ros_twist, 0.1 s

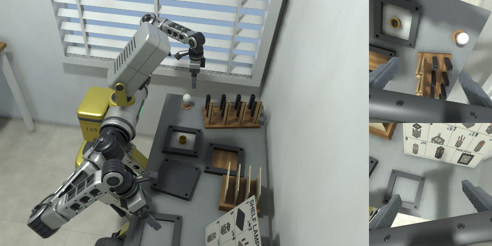R 249 -420 332, 50 0 -87, 43 -87 25, 110. L 296 343 295, 3 0 -100, -4 100 0, 110. Base. Camera 381 -923 1245, -7 71 -70, 99 14 5

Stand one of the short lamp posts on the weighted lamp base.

right_twist: {linear: {x: 0.000, y: 0.000, z: 0.000}, angular: {x: 0.00, y: 0.00, z: 0.00}}
right_gripper: {position: 0.110}
left_twist: {linear: {x: 0.109, y: 0.080, z: -0.101}, angular: {x: 0.03, y: -0.38, z: 0.31}}
left_gripper: {position: 0.110}
cmd_vel: {linear: {x: 0.000, y: 0.000}, angular: {z: 0.00}}
